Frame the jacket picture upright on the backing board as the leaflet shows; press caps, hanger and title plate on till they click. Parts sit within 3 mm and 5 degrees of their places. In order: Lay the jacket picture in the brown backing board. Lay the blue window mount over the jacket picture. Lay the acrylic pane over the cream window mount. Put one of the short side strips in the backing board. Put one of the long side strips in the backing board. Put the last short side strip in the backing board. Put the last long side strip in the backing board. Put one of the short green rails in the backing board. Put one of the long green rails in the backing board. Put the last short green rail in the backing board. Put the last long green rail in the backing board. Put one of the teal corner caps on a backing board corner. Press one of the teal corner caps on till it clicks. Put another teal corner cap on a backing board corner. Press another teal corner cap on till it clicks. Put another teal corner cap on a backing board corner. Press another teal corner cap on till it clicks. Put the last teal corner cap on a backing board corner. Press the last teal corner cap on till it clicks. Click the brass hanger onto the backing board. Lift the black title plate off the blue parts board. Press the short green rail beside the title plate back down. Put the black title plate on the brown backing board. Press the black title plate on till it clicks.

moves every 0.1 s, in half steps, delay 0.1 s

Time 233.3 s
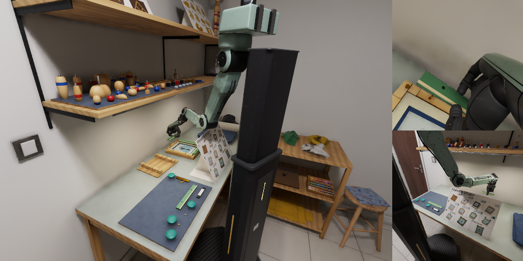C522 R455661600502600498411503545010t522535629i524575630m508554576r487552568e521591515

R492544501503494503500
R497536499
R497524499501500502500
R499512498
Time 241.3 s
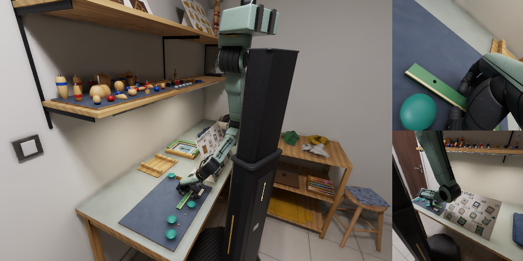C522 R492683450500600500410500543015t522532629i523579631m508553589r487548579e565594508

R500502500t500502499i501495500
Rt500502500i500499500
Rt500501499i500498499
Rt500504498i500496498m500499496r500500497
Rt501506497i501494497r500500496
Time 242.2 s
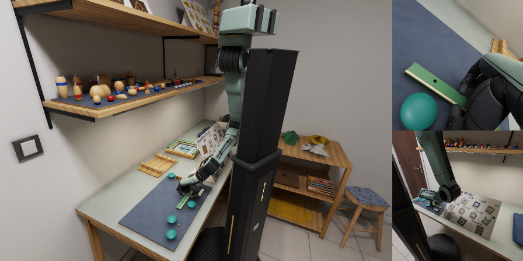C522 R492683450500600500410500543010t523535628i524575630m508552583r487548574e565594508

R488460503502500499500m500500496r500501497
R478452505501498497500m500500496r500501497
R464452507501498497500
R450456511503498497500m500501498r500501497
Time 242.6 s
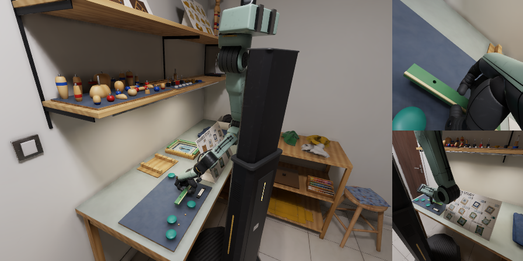C522 R489674451502600500409501542010t522535629i524575631m508552578r487549570e569593507

R443458514503496497500
R437460516503496497500
R434462518502496495500m500501499r500502499
R432462523502494495500
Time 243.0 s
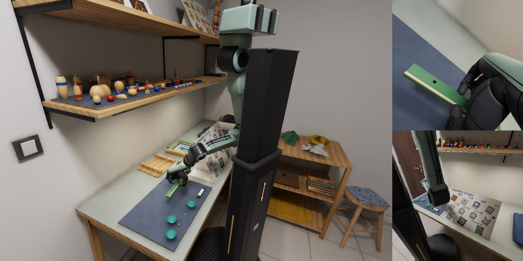C522 R476665454505600502408504540010t522535629i524575631m508553576r487550568e573595495

R429458531501490497500
R428454536501488497500
R431452543504484498500
R436452550504482498500
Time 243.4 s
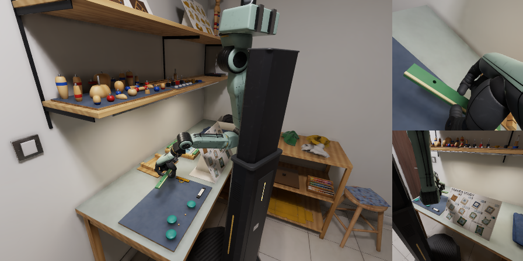C522 R460655461509600502406507532010t522535629i524575631m508554576r487552567e568599481

R444454557502480499500
R455456561501476502500
R463458564499474503500
R472460567499474503500
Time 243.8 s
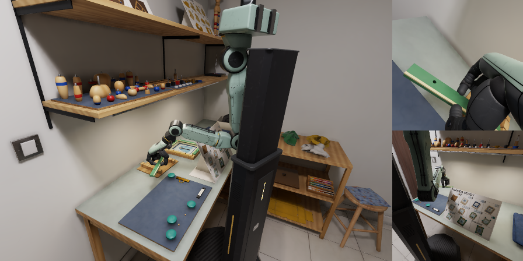C522 R448645474508600504401508515010t522535629i524575631m508554576r487552567e560602473

R479464568501472502500
R485466570501472502500
R490470572498470501500
R496474576498468501500
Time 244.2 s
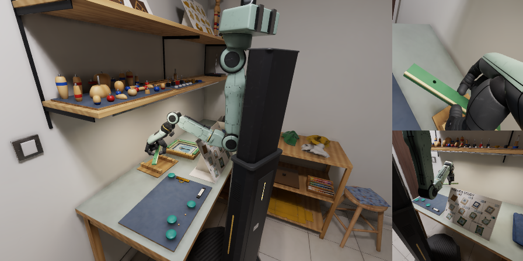C522 R444637490506600504400506494010t522535629i524575631m508554576r487552567e550603470

R499474579498468501500
R504478585496466500500
R510484592496462500500
R515490598497458499500
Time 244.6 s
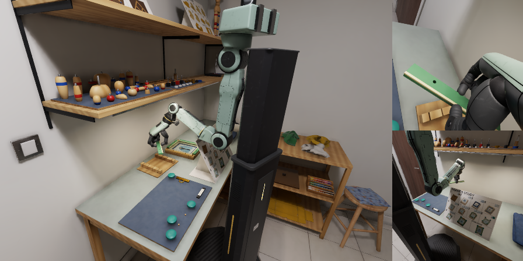C522 R444632508503600502406504467010t522535629i524575631m508554576r487552567e538603475

R523498608497456499500
R529512612497456499500t501505498i502492496
R535528609497456499500
R538542603499458498500
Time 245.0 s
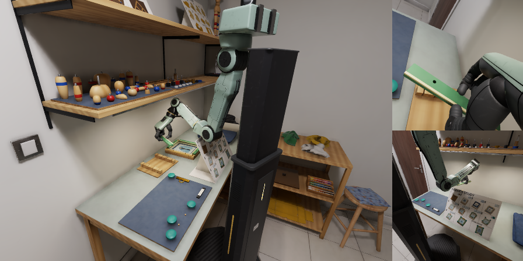C522 R449633532501600501422502438010t523535629i524575631m508554576r487552567e525600490

R542556595501462497500
R543566584501468497500
R545570572502472499500
R543570564502476499500
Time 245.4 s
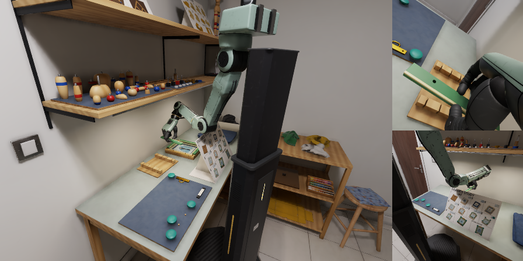C522 R458646552501600500442500419010t523535629i524575631m508554576r487552567e519594507

R539570555502480499500
R533566545503484501500
R526558534503486501500
R520552526502490499500
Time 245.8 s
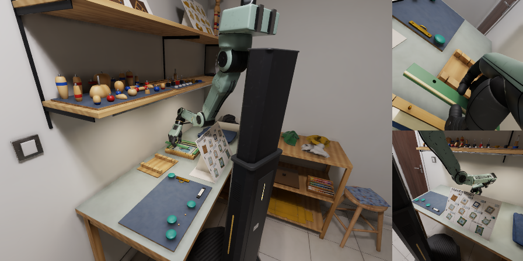C522 R466661564500600499454499411010t523535629i524575631m508554576r487552567e516588518

R514546518502492499500
R512538512
R508528508
R501518502
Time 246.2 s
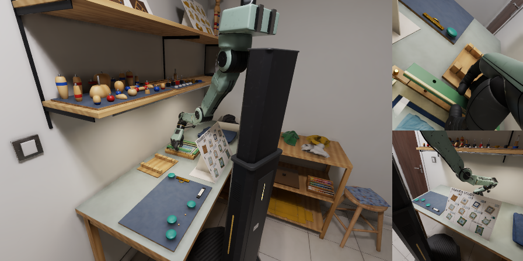C522 R469670567500600500459500409010t523535629i524575631m508554576r487552567e514583526

R500508500502498499500
hold
hold
hold
R500504500498502501500
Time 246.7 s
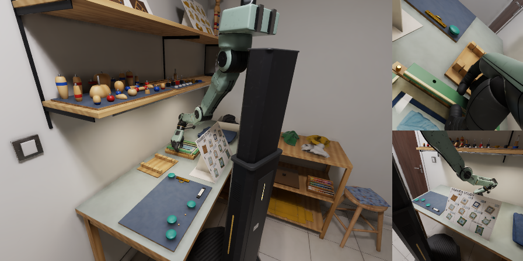C522 R469672568500600500460500409010t523535629i524575631m508554576r487552567e514582527

R501508502498504501500
R502508504498504501500
R501506502
R500504500
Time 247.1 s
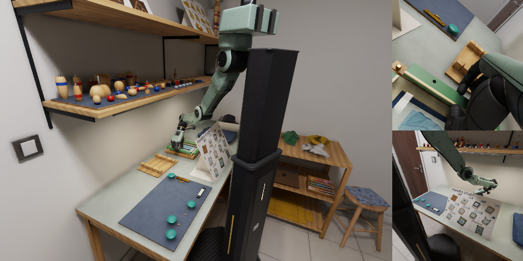C522 R470674568500600499458499409010t523535629i524575631m508554576r487552567e513581529

R499506498
R500508500
R500508500
R500506500
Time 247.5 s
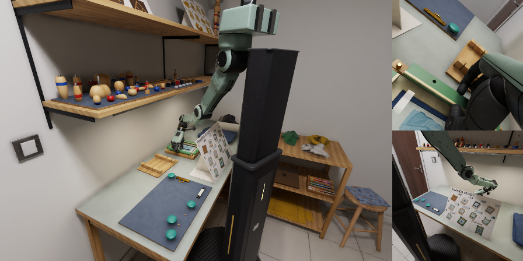C522 R470675568500600499458499409010t523535629i524575631m508554576r487552567e513580530

hold
hold
R500504500t500504499i500494497
R500506500t500501500i500498499
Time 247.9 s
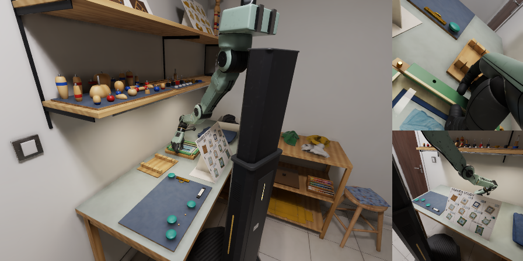C522 R470676568500600499458499409010t523535629i524575631m508554576r487552567e513580530

Rt500499500i501500500
Ri501501500
Rt500499499i500501500
Rt500499500
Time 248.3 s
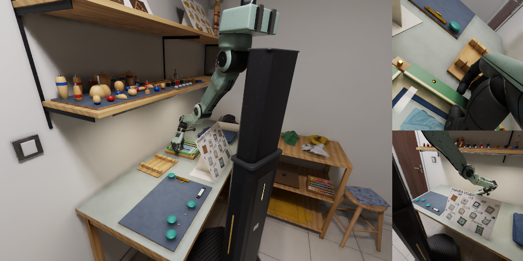C522 R470677568500600499458499409013t523534629i525577631m508554576r487552567e512579531

R500496500t500497500i499503500
R500490500t500492501i499508499m500499504r500498503
R500482500t499490501i498510499m500498508r500497507
R498474496500498500500t498490503i498511501m500498509r500497508
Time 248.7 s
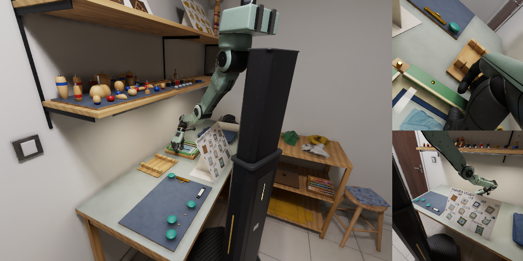C522 R469675568500600499458499409021t523528630i523582630m508553578r487551569e513580530

R491464489500496500500t496492507i498510506m500500507r500499507
R481462476499494498500t497496505i498506506m500500505r500500505
R464472457499488498500m500500504
R449484439500482500500r500500502
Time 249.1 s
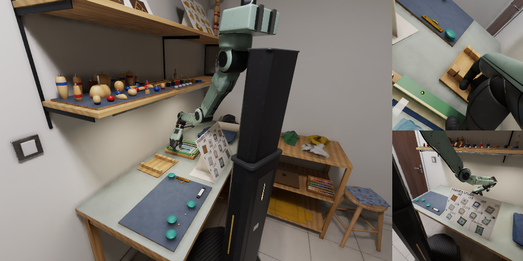C522 R467667564500600499461499408036t519518636i521594636m508552588r487549578e514584524

R439494426500478500500
R435500415497476499500t501500500
R434502409498474501500
R437502405500474500500
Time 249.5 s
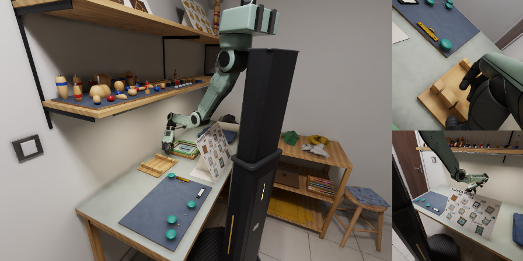C522 R453666547501600499478499402035t520518636i520594637m508552589r487549579e508587516

R443502400500472500500
R447500399498472501500
R454500396498472501500
R464498392500472500500
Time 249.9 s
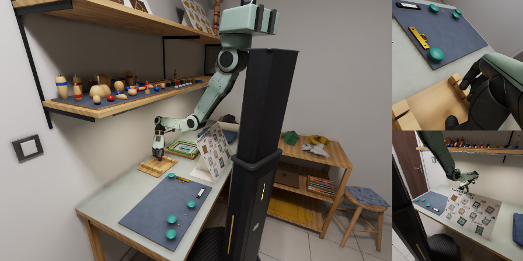C522 R441666524501600500499500400035t520518636i520594637m508552589r487549579e502589505

R475498389499470498500
R484500389499470498500
R499500387499472498500
R514500387497474499500
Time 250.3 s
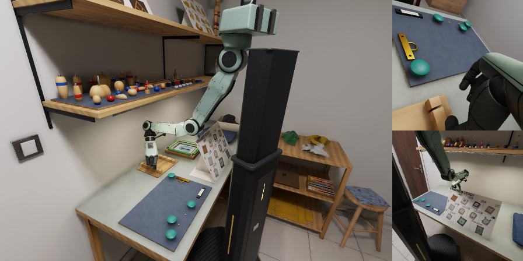C522 R436666500503600502522501402035t520518636i520594637m508552589r487549579e499591494

R532502392498478501500
R547502397498480501500
R560502402498484501500
R569502409498486501500
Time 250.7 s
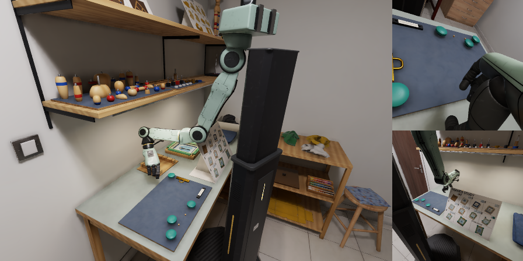C522 R444666476502600502539501408035t520518636i520594637m508552589r487549579e507596482

R577502416498488501500
R581502421496490500500
R586500423496490500500
R588498427496492502500
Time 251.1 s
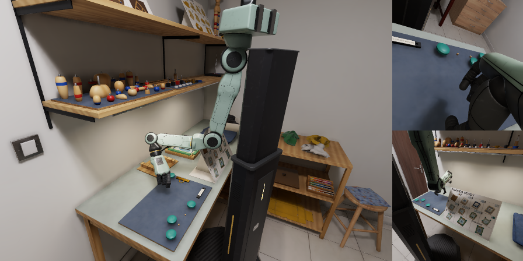C522 R462667457501600502547501412035t520518636i520594637m508552589r487549580e525602474

R587500434498492501500
R583500440497492499500
R575502448496494500500
R567504453496496500500
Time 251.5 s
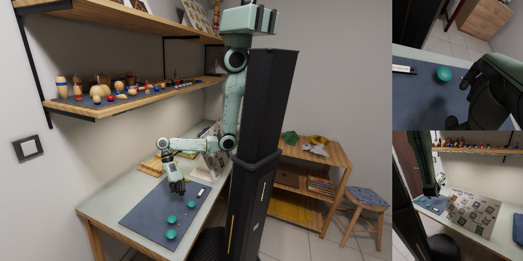C522 R481666443500600502553501415035t520518636i520594637m508552589r487549580e543603472

R559506459497496499500
R550510465497496499500
R541516473496496500500
R531518480
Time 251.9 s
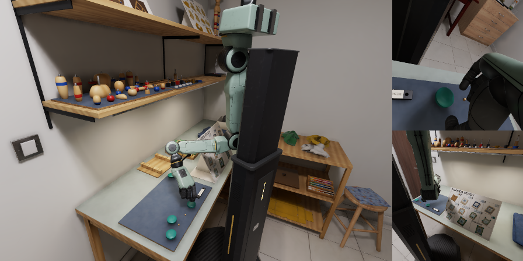C522 R493668434500600501556501417035t520518636i520594637m508552589r487549580e554602475

R519520488
R508518494500500500500
R504510498
hold
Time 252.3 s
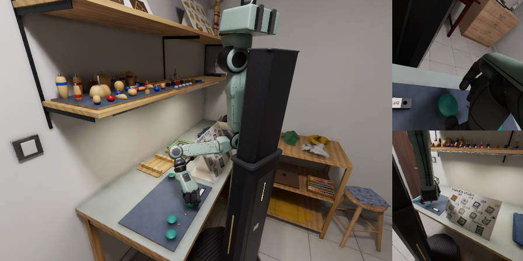C522 R497672432500600500556500417035t520518636i520594637m508552589r487549580e557602476

R500500500
hold
R500504500t501502497i501498497
R502520499t502505493i502495494
R502534499498498501500
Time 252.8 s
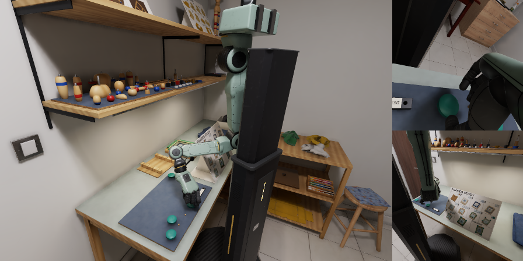C522 R497673432500600500556500417033t521520634i521592634m508552589r487549580e557602476

R502534499t501504496i501496497
R500526500t500503499i500496499
R500514500i500495500
R500506500t500502500i500495500
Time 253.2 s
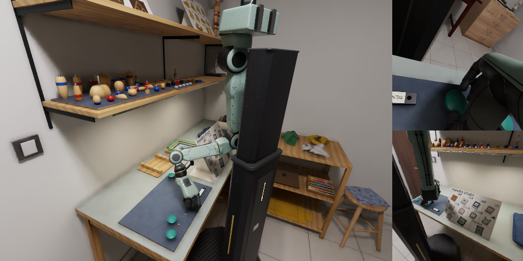C522 R497680432500600499557499418025t522525629i522586630m508552589r487549580e556602476

Ri500499500
Rt500504499i500497499m500500498r500500498
Rm500500497r500500497
Rm500500497r500500497
R500502500m500500497r500500497
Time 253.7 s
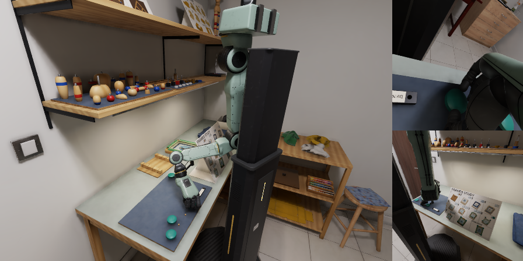C522 R497680432500600499557500418023t522526628i522585630m508552587r487549577e556602476

hold
R500500500
R500488500
R498474501500502500500
R492458508500506500500t501504499i501495498m500500499
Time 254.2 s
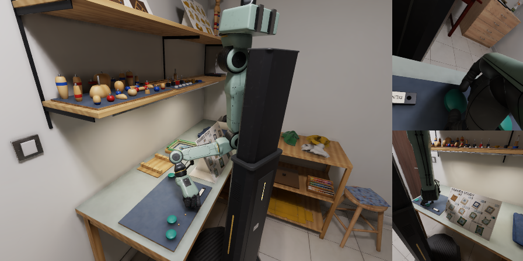C522 R497678432500600499557500418023t522527628i522585630m508552585r487549575e556602476

R486446519502510499500
R473442534501520497500t500505499i501494498m500501498r500501499
R462440547499530498500
R449436559502538499500t500507498i501493498m500500498r500501498
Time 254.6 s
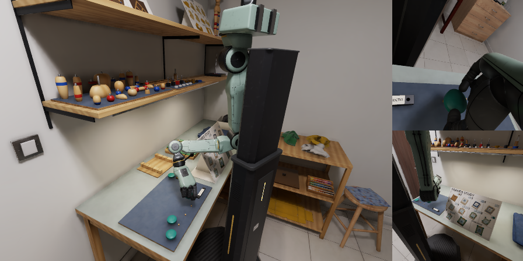C522 R493666437500600499547499412023t522527629i523585630m508553583r487549574e558602475

R443436569502544499500
R441438576501550497500t501508498i501492498m500500498r500500498
R444440581503554497500t501509497i501491497m500501498r500500498
R445438585504558498500
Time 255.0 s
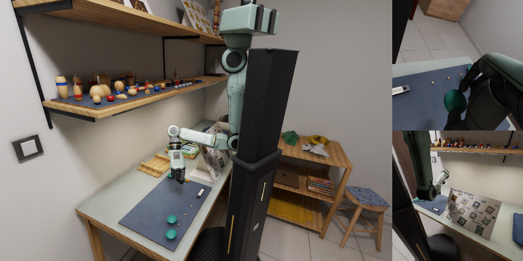C522 R480652453501600498513498401023t522527629i522585631m508553581r487550572e556602471

R450438590504562498500t501510497i502490496m500500498r500501498
R456440594504570498500
R457442597504576500500t501511497i502488496m500500498r500501498
R462450597504578500500t501512496m500501498
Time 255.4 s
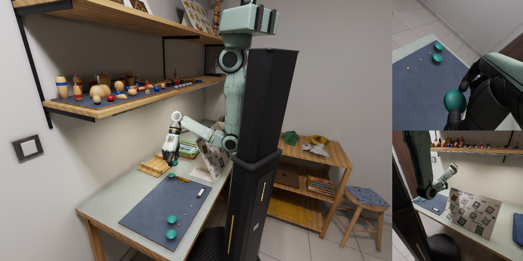C522 R470639473501600499463499407023t522527629i523585631m508553579r487551570e551603468

R468456597504580498500
R474464594504582498500
R476472591504582498500m500500499r500501499
R482480589504580498500
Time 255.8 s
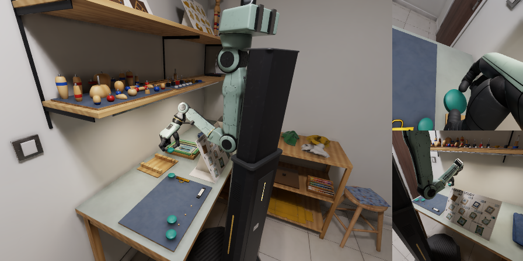C522 R463630494502600499416501445023t522527629i523584631m508554577r487551569e549603467

R488486588504582498500
R495494587504582498500
R501498587504582498500
R510500587504582498500
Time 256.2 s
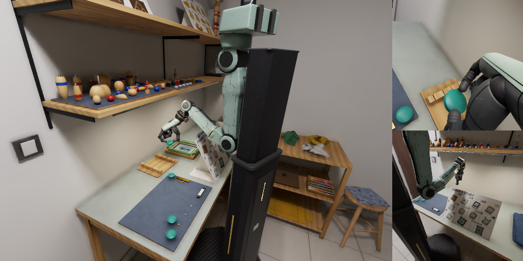C522 R461627513503600497400503504023t522527629i523584631m508554576r487552568e549603466

R516502587504582498500
R522504584504582500500
R528506584504582500500
R535506585504582500500
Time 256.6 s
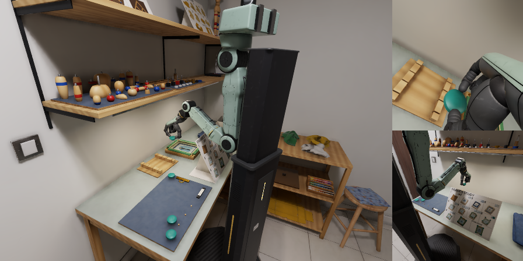C522 R464628532502600496421504562023t522527629i523584631m508554576r487552568e549603466

R539504585504582500500
R543504584504582498500
R547504582503582497500
R550502581503582497500
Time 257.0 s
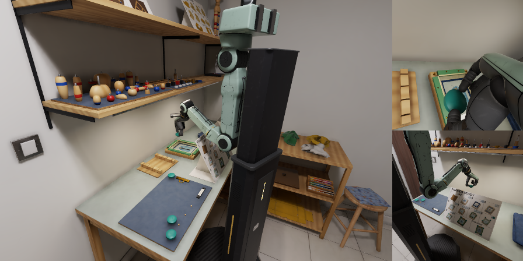C522 R473629550500600496472504596023t522527629i523584631m508554576r487552568e545603469

R552502580503580497500
R554504579502580495500
R556506578500582496500
R559512575498582496500
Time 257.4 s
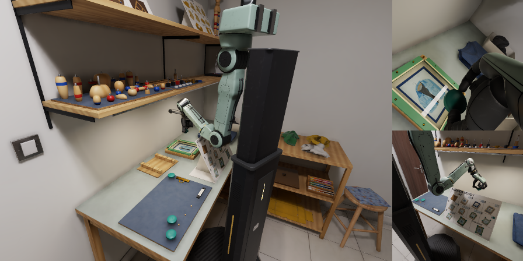C522 R485630567499600497533503594023t522527629i523584631m508554576r487552568e536603479

R560520572498582496500
R560534568498582496500
R559546561501582497500
R557558551501576497500
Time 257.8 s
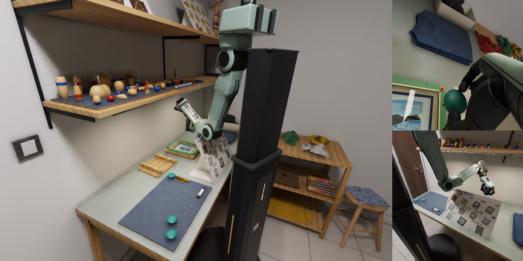C522 R498636583497600496582505557023t522527629i523584631m508554576r487552568e526599494

R551566543502570495500
R546568535502562495500
R541566528503554497500
R535566524503546497500
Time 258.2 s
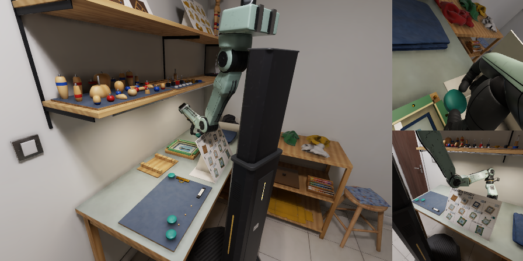C522 R509651592498600498600502509023t522527629i523584631m508554576r487552568e521594509

R528562518501538497500
R523556514502530499500
R517548510502522499500
R509540505500516500500
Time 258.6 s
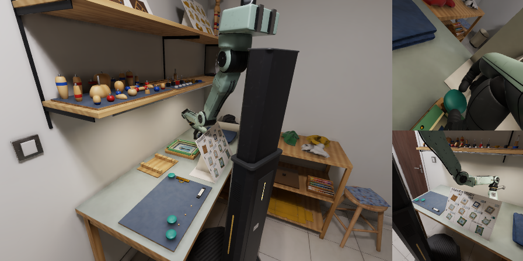C522 R515664596499600499598500481023t522527629i523584631m508554576r487552568e519588521

R505528502500508500500
R503518501
R502508499500500500500
hold
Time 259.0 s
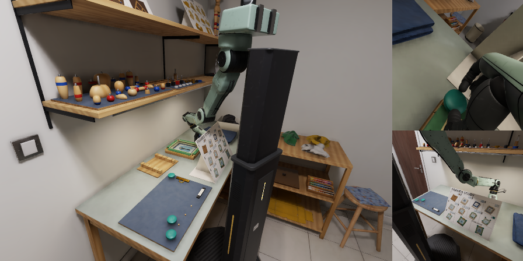C522 R516670596500600499597500476023t522527629i523584631m508554576r487552568e518585526

hold
hold
R500500500502500499500
R500500500505502496500
R500498500507502495500
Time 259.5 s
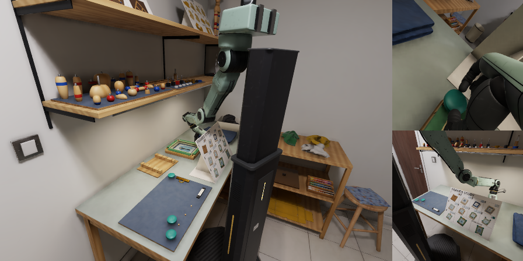C522 R516670597500600500597500476023t522527629i523584631m508554576r487552568e518585526

R500498500507500495500
R500502500
R500506500500500500500
R500506500
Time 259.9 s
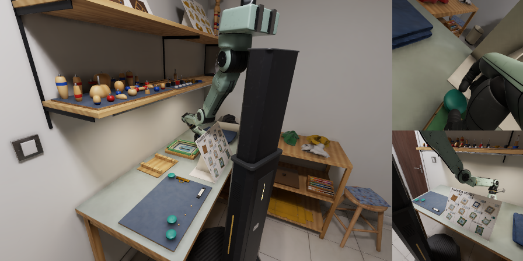C522 R516670597503600504597498475023t522527629i523584631m508554576r487552568e517585524

R500506500
R500506500
R500504500
hold
